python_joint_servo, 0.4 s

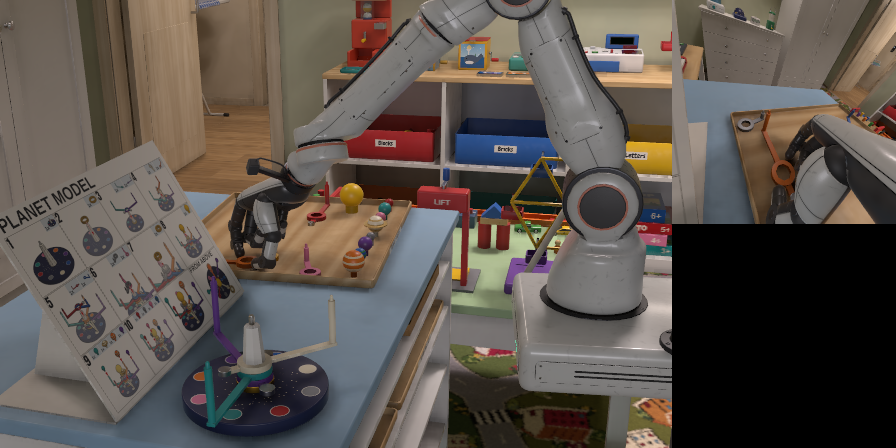R joints 6 17 118 -68 19 101, 673 -93 5, 20 18 -96, 65 -76 0, 31, tips 22 30 157, 23 103 159, 9 62 106, -14 57 94, -30 55 84. Torso joints 358. Base. Camera 268 1311 590, 16 -93 -33, -99 -16 -2
arm.servo_j([0.109, 0.304, 2.053, -1.186, 0.338, 1.763])
arm.gripper.move(0.031)
arm.move_thumb(0.022, 0.030, 0.157)
arm.move_index(0.023, 0.103, 0.159)
arm.move_middle(0.009, 0.062, 0.106)
arm.move_ring(-0.014, 0.057, 0.094)
arm.move_little(-0.030, 0.055, 0.084)
torso.move(0.358)
base.move(0.000, 0.000, 0.000)

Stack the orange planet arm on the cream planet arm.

arm.servo_j([0.108, 0.308, 2.055, -1.195, 0.339, 1.772])
arm.gripper.move(0.023)
arm.move_thumb(0.024, 0.035, 0.155)
arm.move_index(0.024, 0.098, 0.157)
arm.move_little(-0.029, 0.055, 0.084)
